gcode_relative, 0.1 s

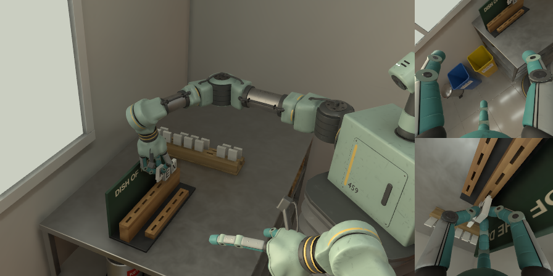R 445 -528 148, -25 -11 -96, 62 -78 -7, 15, tips 0 -16 147, 12 8 146, -13 8 145. L 491 69 363, 30 -70 -65, -90 -44 5, 142, tips 0 82 147, 71 -41 147, -71 -41 147. Base. Camera 840 519 991, -40 -74 -54, -90 44 6

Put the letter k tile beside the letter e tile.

T1 G91 G1 X-0.4 Y-0.2 Z-1.2 A0.0 B0.0 C0.0 S0.6
